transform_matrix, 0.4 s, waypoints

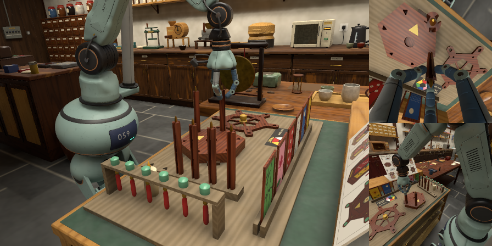R 428 127 980, 1 1 -100, -2 100 1, 19, tips 0 -17 146, 16 9 147, -15 9 147. Base. Camera 802 -658 1212, -53 77 -36, 84 54 -6
matrix: -1.000 -0.023 0.006 0.428 -0.023 1.000 0.015 0.127 -0.006 0.014 -1.000 0.980; gripper: 0.019; thumb: 0.000 -0.017 0.146; index: 0.016 0.009 0.147; middle: -0.015 0.009 0.147
base: 0.000 0.000 0.000

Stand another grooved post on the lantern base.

matrix: -1.000 -0.023 0.006 0.427 -0.023 1.000 0.014 0.127 -0.006 0.014 -1.000 1.020; gripper: 0.034; thumb: 0.000 -0.025 0.146; index: 0.022 0.013 0.146; middle: -0.022 0.013 0.146
base: -0.001 0.000 0.000
